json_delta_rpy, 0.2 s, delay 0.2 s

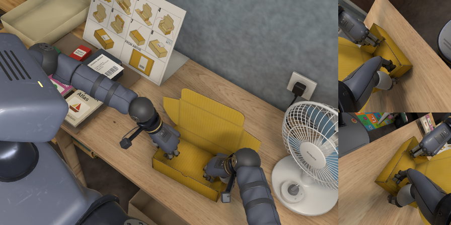R 496 -179 34, 25 -21 -94, -14 96 -25, 47, tips 15 23 125, 24 86 125, 6 82 125, -10 40 66, -21 39 60. L 462 41 34, 18 28 -94, -15 95 26, 9, tips 15 -42 123, 24 -66 124, 6 -66 124, -10 -43 56, -22 -42 51. Base. Camera -30 -393 1116, 46 38 -80, 64 -77 1

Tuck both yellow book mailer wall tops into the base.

{"right": {"position": {"x": 0.9, "y": -1.5, "z": 0.0}, "grip": 0.45, "thumb": {"thumb_x": -0.4, "thumb_y": 0.9, "thumb_z": 0.3}}, "left": {"grip": 0.00}}
